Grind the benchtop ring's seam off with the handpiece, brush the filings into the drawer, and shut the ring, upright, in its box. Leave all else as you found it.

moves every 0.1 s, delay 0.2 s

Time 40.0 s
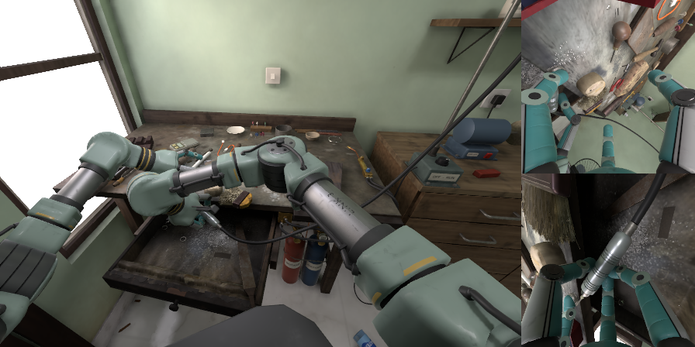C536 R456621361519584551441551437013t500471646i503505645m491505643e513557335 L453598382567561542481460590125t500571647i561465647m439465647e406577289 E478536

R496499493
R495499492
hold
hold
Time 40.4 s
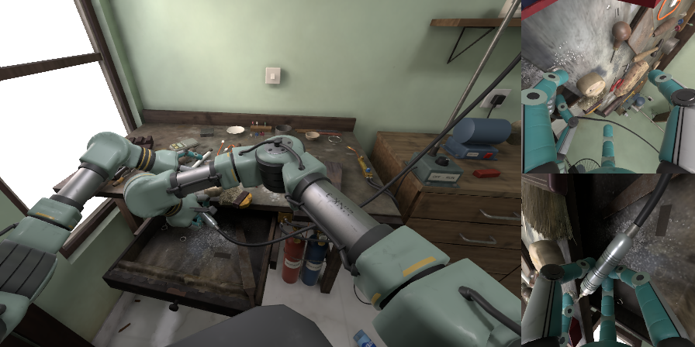C536 R455621359519584551441551438014t500471646i503505645m491504643e512556334 L453598382567561542481460590125t500571647i561465647m439465647e406577289 E478536

Li511494496
hold
hold
hold
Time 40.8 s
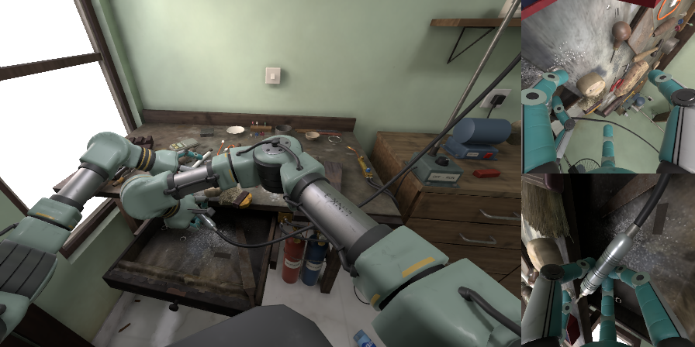C536 R454621358519584551441551438014t500471646i503505645m491504643e511556334 L453598382567561542481460590125t500571647i561465647m439465647e406578289 E478536

hold
hold
hold
hold
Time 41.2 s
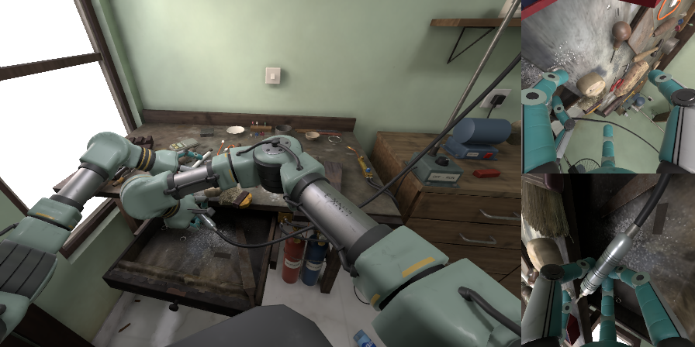C536 R454621358519584551441551438014t500471646i503505645m491504643e511556334 L453598382567561542481460590125t500571647i561465647m439465647e406578289 E478536

hold
hold
hold
hold
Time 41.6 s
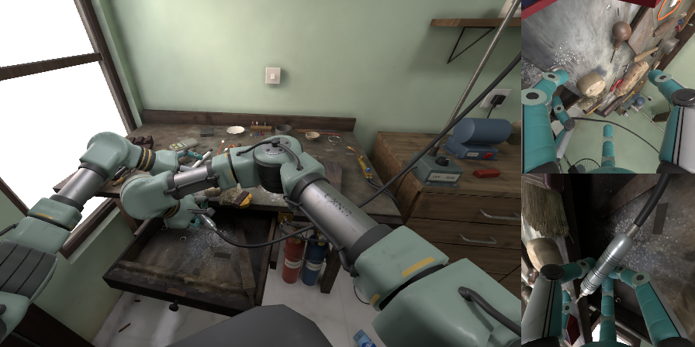C536 R454621358519584551441551438014t500471646i503505645m491504643e511556334 L453598382567561542481460590125t500571647i561465647m439465647e406578289 E478536

hold
hold
hold
Li511493496
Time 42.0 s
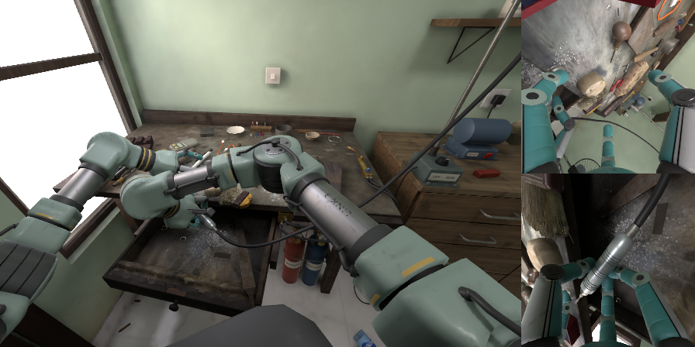C536 R454621358519584551441551438014t500471646i503505645m491504643e511556334 L453598382567561542481460590125t500571647i561465647m439465647e406578289 E478536

hold
hold
hold
hold
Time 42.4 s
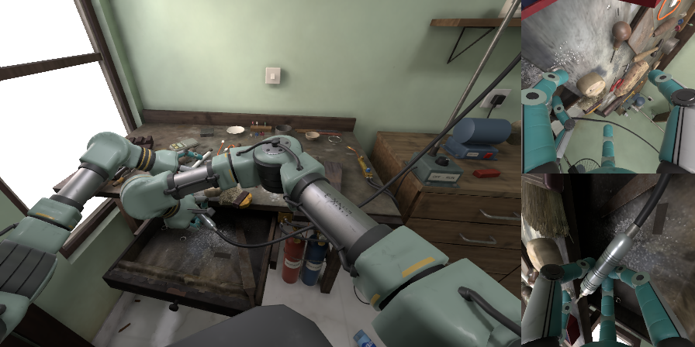C536 R454621358519584551441551438014t500471646i503505645m491504643e511556334 L453598382567561542481460590125t500571647i561465647m439465647e406578289 E478536

hold
hold
hold
hold
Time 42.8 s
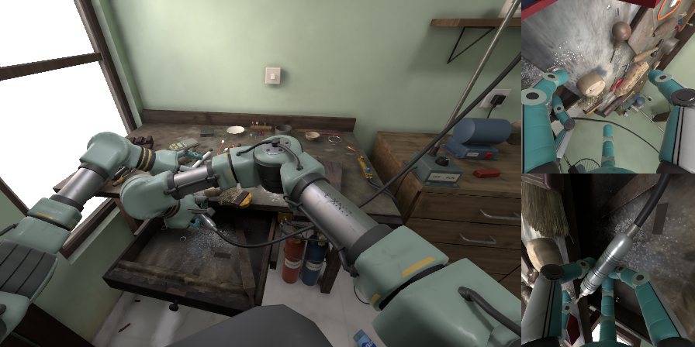C536 R454621358519584551441551438014t500471646i503505645m491504643e511556334 L453598382567561542481460590125t500571647i561465647m439465647e406578289 E478536

hold
hold
hold
hold
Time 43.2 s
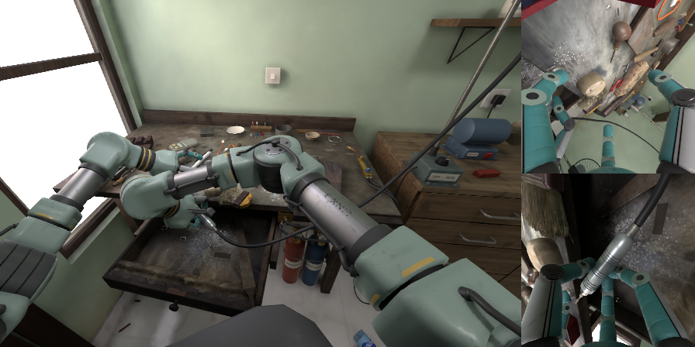C536 R454621358519584551441551438014t500471646i503505645m491504643e511556334 L453598382567561542481460590125t500571647i561465647m439465647e406578289 E478536

hold
hold
hold
hold
